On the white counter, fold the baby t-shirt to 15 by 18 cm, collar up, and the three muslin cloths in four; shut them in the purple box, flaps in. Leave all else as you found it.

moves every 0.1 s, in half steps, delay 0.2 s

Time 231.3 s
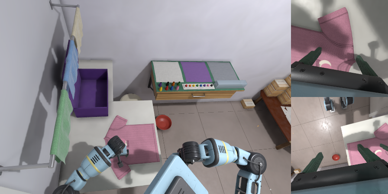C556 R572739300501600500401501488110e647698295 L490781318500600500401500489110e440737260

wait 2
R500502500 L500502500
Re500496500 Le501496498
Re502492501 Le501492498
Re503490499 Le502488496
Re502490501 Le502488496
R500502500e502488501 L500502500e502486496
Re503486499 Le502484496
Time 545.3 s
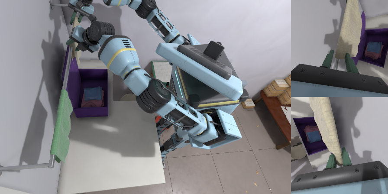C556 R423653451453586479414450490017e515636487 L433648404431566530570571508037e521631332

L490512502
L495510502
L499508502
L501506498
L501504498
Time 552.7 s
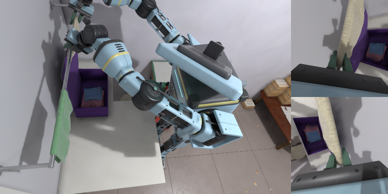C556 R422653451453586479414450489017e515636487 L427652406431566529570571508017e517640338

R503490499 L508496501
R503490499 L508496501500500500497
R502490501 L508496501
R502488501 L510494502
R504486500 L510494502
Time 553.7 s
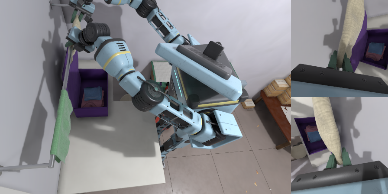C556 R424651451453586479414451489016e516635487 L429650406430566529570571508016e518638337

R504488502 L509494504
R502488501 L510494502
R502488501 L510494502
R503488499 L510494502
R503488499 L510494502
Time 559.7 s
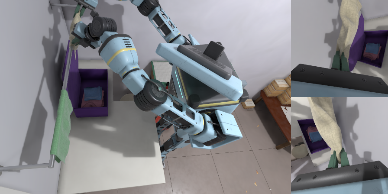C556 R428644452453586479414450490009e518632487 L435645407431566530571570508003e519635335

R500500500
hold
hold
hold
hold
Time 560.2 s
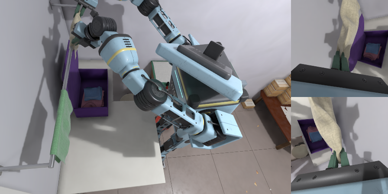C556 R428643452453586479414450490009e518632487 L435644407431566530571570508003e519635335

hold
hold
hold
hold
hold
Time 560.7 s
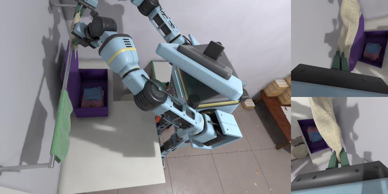C556 R428643452453586479414450490009e518632487 L435644407431566530571570508003e519635335

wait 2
R498500499500500500495 L498500499
R498500499500500500495
R500498500 L500500500
L500500500
R502498501 L503496499
R504494500 L504494500
R509492499 L507490499
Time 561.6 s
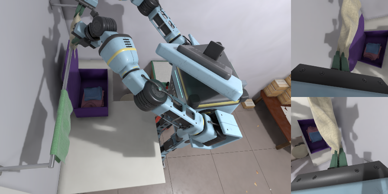C556 R428643452453585479414450490003e518632487 L435644407431566530571570508002e519634334

R512490498499500502500 L510488498
R514488497e514490508 L512488497499498497500e502498501
R516490498501500503500 L514488497
R517490496 L516490498499500497500
R517492496499500502500 L515490496499500497500
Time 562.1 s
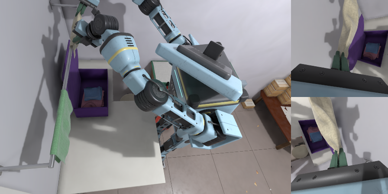C556 R431640451452585479414449490003e521630489 L438641406431567529571570508002e520633334

R519492495 L517492496500498496500
R521496496499498502500 L518494495
R520498493499498502500 L519498495499500497500
R521500492499500502500 L518500493499500497500
R524500491499500502500 L522500490500498496500
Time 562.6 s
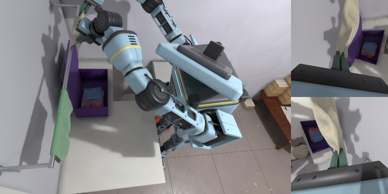C556 R436639450450584478416447490003e524630493 L442639405433568528573568509002e521631331

R524502489500500504500 L524502489500498496500
R527502488 L527502488498500495500
R530502487499500502500 L528502486499500493500
R531502485499500502500 L531502483499498493500
R532504481498500504500 L532504481499498493500
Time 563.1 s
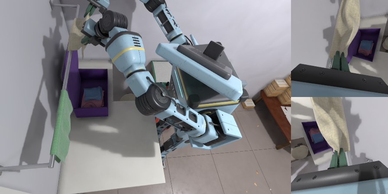C556 R443639447448582478417445490003e528631497 L449639402435571527575565508002e521629325

R535504480 L535506480499498493500
R535506480499498502500 L537506479499498493500
R537508479501498503500 L540508478499498493500
R536508478500500504500 L537508481499498493500
R523504486e514498508 L523506488
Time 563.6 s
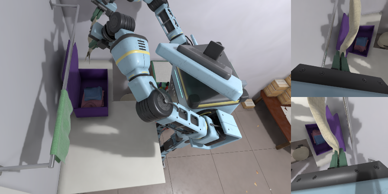C556 R452640443446581478419443490003e532632502 L458640397439575525579561509002e522627317

hold
hold
hold
hold
hold
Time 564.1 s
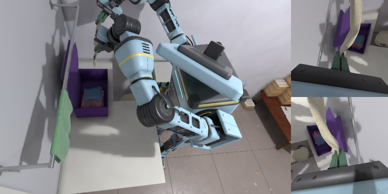C556 R456641440444580478420441490003e534632503 L462641395441577524580559510002e522627315

hold
L502498501
R500500500
hold
hold
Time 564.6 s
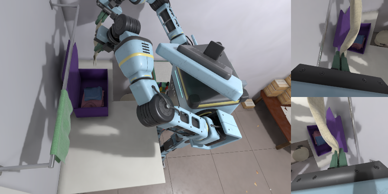C556 R456641440444580478420441490003e534632503 L462641395441577524580559510002e522627315

hold
hold
R504510491 L505510489
R508520482 L508522477501502498500
R510528476499502497500 L508528471
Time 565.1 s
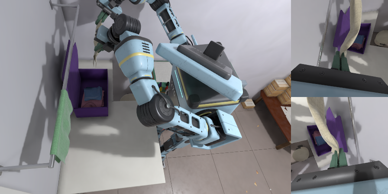C556 R456641440444580478420441490003e534632503 L463641395441577524580559509002e522627314

R510528476499504497500 L508530471499502497500
R510530476501504498500 L507530473499502497500
R512532477501504498500 L507532475499504497500
R515536476 L507536473499504497500
R516536474499504497500 L506536472499504497500
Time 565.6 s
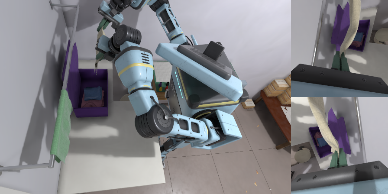C556 R459648434445581479419442492003e532633502 L465649387442578525581558508002e521631304

R516538474499506497500 L506536472499504497500
R516538472502506496500e494492493 L506540472500506496500
R519542471502506496500e495492491 L504542471500506496500
R520542469500508496500e493492491 L502544470500508496500
R522548470500510496500 L501548468500510496500
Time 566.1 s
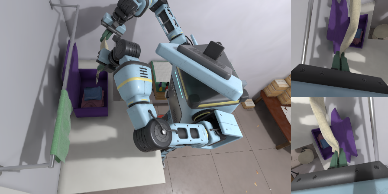C556 R463659427446582482417444496003e531632501 L466659380446580527583555504002e520637294

R522550470500512496500 L499550467500512496500
R524552469498514495500 L500554465499514493500
R525554467499514493500 L502554466499516493500
R528556466499516491500 L501556468499516493500
R528558466499518493500 L500558470501518494500
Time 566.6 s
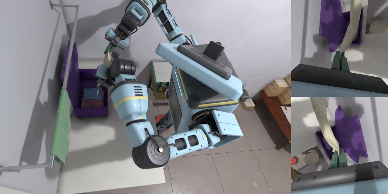C556 R469672419448584488415448506003e526631496 L467673371453582532586551494002e521648283

R529560467499518493500e477486462 L499560471499518493500
R529558469499518493500 L500558476499518493500
R531554470499518493500 L500556480499520493500
R531556470499518491500 L500558485497520492500
R531556470497520492500 L501556487497520492500
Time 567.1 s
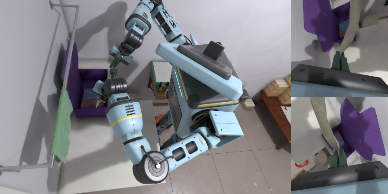C556 R477688410452588495414454521003e520629486 L467688364464585539586546480002e522659275

R532556472497520492500 L500554489497520492500
R534554471497522492500 L501554492496520494500
R537556470497524492500e474500445 L502556494496522494500e497524503
R537556470496524494500 L502556494494524493500e496522505
R536554472496524494500 L501556494494526493500e492526508
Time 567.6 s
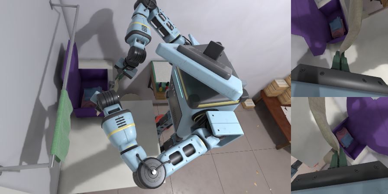C556 R486703402458591502416460538003e511629473 L467703361477588542583540462002e522667274

R537556475495526491500 L501558494497526492500e492530509
R537556475495528491500 L500556496497526492500
R535554474494526493500 L502552496496526494500
R534552476496524494500 L503552497494524493500
R532552477494524493500 L502554496494524493500
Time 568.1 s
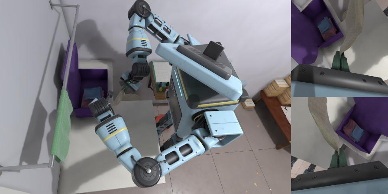C556 R495718395465593508426467559003e504634458 L467718359494590542574533441002e520674277

R529550478493524495500e484522456 L500550500496524494500
R528550481493524495500e485526459 L501550503495524496500
R526546481493522495500 L501546507493522495500
R525548482492524494500 L502550510492524494500
R525546482492526494500 L502546516492526494500
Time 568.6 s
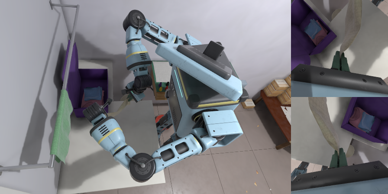C556 R503731389472595510439474575003e499642447 L468732359508592538560526425002e516681284

R524546484492524494500 L503546519491524496500
R522544484493524495500 L503544519493522497500
R519544486493522497500 L504544517493522497500
R516542487493518497500e493530482 L504542517493518497500
R513540490494512498500 L503540514494514499500
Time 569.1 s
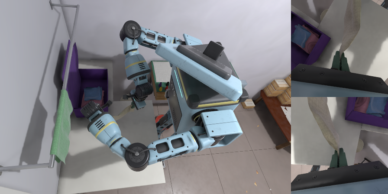C556 R510744384479597509457482589003e496652441 L468744364519594528543518412002e513686296

R508538492496508498500 L501538509496508500500
R504536495 L501536503498504499500
R501534498 L502534501
R501532498 L501534498
R501530498 L501532498
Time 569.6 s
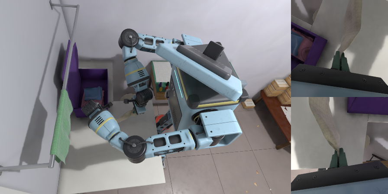C556 R512754382481598507465486593003e494660437 L469754366523595522535513407002e512691302

R501530498 L501530498
R500526500 L501524498
R502516501 L501516498
hold
R500500500
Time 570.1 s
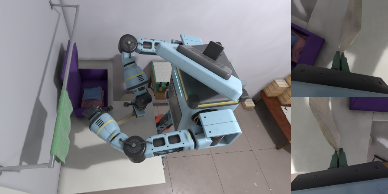C556 R512762382481598507465486593003e494665435 L469762366523595523535513407002e513694303

hold
hold
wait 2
Re499512506
Re497540523
Re496560535
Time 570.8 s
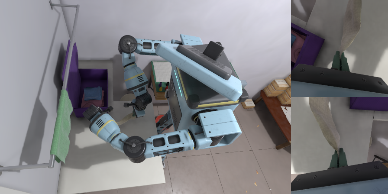C556 R512762382481598507465486593003e494666436 L469762366523595523535514407002e513694303

Re499568537
R500500500e503568534
Re507568529
Re510568526
Re514566523
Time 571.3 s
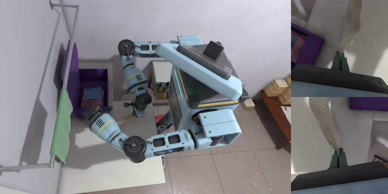C556 R512762382481598507465487593003e494683445 L469762366523595523535514407002e513694303

R500508500e513552514 L500506500
R503518499e508532501 L501518498
R503522497e505518493 L500524496
R502524494 L501524494
R503522493 L501520492
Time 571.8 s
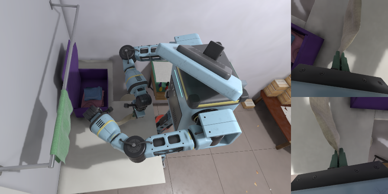C556 R513765382481598507465486593003e496695448 L469766365523595522535513407002e513696304

R505522493 L504522491
R504518491502500501500 L502520490
R505516489 L502516490502500501500
R507516488502500501500 L504516486
R506516485504500502500 L506516485504500502500
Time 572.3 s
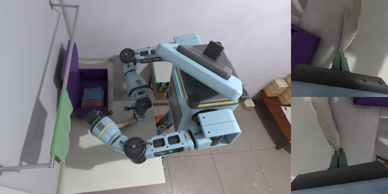C556 R514770380481598508465485593003e497698445 L469771363523595523535514407002e514698303

R505514483504500502500 L507514483506500502500
R506512481506500502500 L508514482506500502500
R508512482506500502500 L506514481506500502500
R508514482506500502500 L508514482506500502500
R505514483506500502500 L508512482506500502500
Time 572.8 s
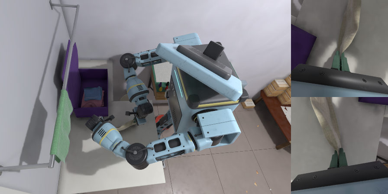C556 R515774375479597512465481592003e499701438 L471775359521594527535519408002e517701297

R505514483506500502500 L507512483506500502500
R507514483506500502500 L505514483506500501500
R507514483506500502500 L506516481506500501500
R505512483506500502500 L506514481506500502500
R506512481507500503500 L507512483507500503500
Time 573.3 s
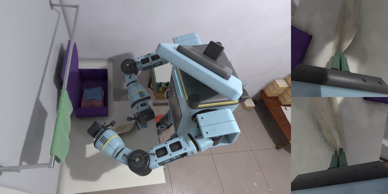C556 R517778371477596517466475591003e501704429 L473778354520593532535524409002e520704290

R508512482507500503500 L507512483507500503500
R507514483507500503500 L508514482507500503500
R506512485506500502500 L505512483507500503500
R507512483506500502500 L507512483507500503500
R505512483507500503500 L507512483507500503500
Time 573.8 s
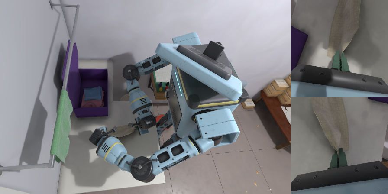C556 R519781366475594523466469589003e504707421 L475782349517591538534531411002e524706284

R505510483507500503500 L507512483507500503500
R507510483507500503500 L507510483508500501500
R506512485507500503500 L506512485508500501500
R505512485507500503500 L505510485507502503500
R505510483507500503500 L505510485507502503500
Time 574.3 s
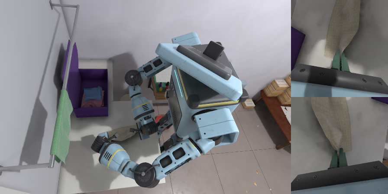C556 R521785361472591530467462586003e508709412 L477785345515588545533538414002e528709279

R506506487506500502500 L506508487506500502500
hold
hold
hold
hold
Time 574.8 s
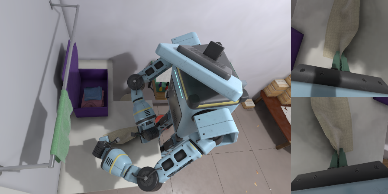C556 R522786359471590533468458585003e511710408 L477786342513587548532542415003e530710277

hold
R500500500500500500510 L500500500500500500510
hold
L500500500
hold
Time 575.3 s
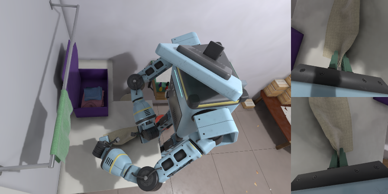C556 R522786359471590533468458585013e511710408 L477786342513587548532542415013e530710277

R500500500500500500512 L500500500500500500512
R501500498 L501500498
hold
hold
hold
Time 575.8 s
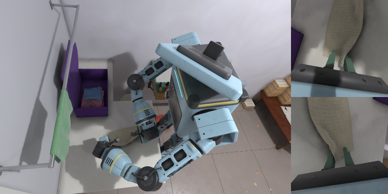C556 R522786359471590533468458585025e511710408 L478786342513587548532542415025e530710277

R502500496 L502500496
R504502491498500499500 L503500493498500499500
R505502485494500498500 L506502487494500498500
R506502481493500497500 L505502483493500497500
R507502479489500495500 L506500481491500496500
R510502476487500494500 L509500480491500496500
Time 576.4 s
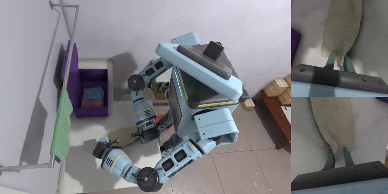C556 R523786356472591530467461586025e512710407 L479787339515588545533539414025e531709276

R511502474487500494500 L510502476489500495500
R512502472487500494500 L511502474486500496500
R509502473487500494500 L510500476486500496500
R508502475485500495500 L508500475489500495500
R508502477485500495500 L508502477489500495500
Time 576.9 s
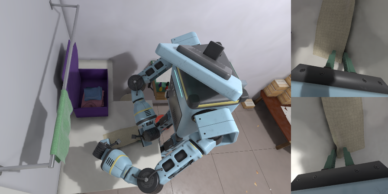C556 R525787349477595520466473590025e512711407 L481787333518592535534528410025e530707274

R508502482487500494500 L507502479489500495500
R506502487489500495500 L505502483489500495500
R503500493490500498500 L505500485491500496500e493486501
R502494496492500499500 L503494488493500497500
R501488498492500499503 L500486489492500499503
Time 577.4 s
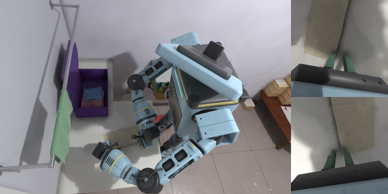C556 R527787345481598508465485593025e512712410 L483787328522594526535518408025e529704274

R498480499492500499500 L499480491493500497500
R497472501491500501500 L497472492494500498500
R497468501493500501500 L497468492494500498500
R499468502494500499503 L496468494494500498503
R497470501494500499500 L497472497496500498500
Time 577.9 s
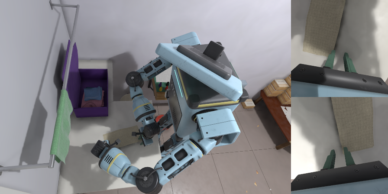C556 R527781345481598501465493593028e509710414 L483781325524595521535511407028e528700273

R495474502494498499500 L496476498496500498500
R494478504493496501500 L496482498496496498500
R490482509493492501500 L496486500499492497500
R480484515493486501500 L494488499500484496500
R473484521493478501503 L491488501500478496503
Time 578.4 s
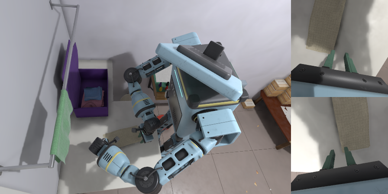C556 R525775346481598494462498592031e505707419 L482776325525595518538508408031e527697272

R467484527493472501500e473470552 L489490500498472495500
R461484531493470501504e474466556 L488490502498470495500
R456486531493466501500 L488490502498466495500
R454486530495464502500 L490492502498464495500
R452488531494462504500 L489492500499462493500
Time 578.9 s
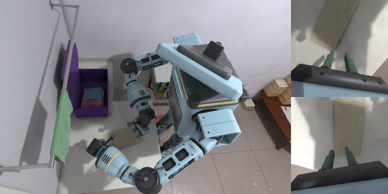C556 R516770353482597482439504580035e499700433 L479773325524594523561504421034e527696272

R451488529494462504500 L491492501499462493504
R450492524495462502503 L493494501499462493500
R453492519495464502500 L492496503499464493500
R455494513495466502500 L495498502501466494500
R457498508495468502500 L497498503500468496500
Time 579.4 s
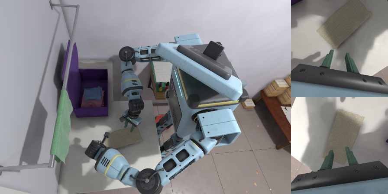C556 R503767360488595472416505554038e496692447 L477771325521593530584498447038e528696271

R461500500495470502500 L498500504502470496500
R461500499495470502500e497484507 L500502504502472496500
R462502497495472502500 L500504504502472496500
R460506496496472500500 L499504506502470496500
R463508495496472500500 L499504506503470497500
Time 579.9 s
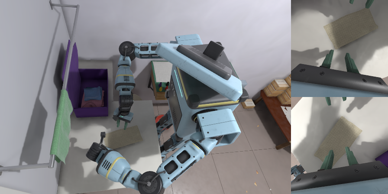C556 R492767360495594465404506528038e495688451 L476771326516592536596495472038e530697268

R463508495495470502500 L501504507503472499500
R463510495495470502500 L501506507502470501500
R461512494496470500500 L501508509502470501500e511498490
R461516494497468501500 L501510509503470499500e511498490
R461516494497468501500 L501510509504470502500e512500488
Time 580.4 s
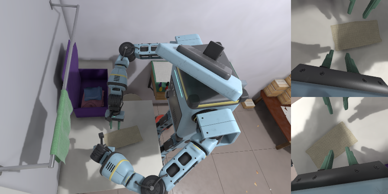C556 R482770359506592461400506501038e496691450 L476773328506591541600494500038e533698265

R462520492497470501500 L504514511504470502500
R460518491497470501500 L504512511504468502500
R460520491497468501500 L504512511502468501500
R465520491497472501500 L504512511502472501500
R480514496499484502500 L501506507502484501500
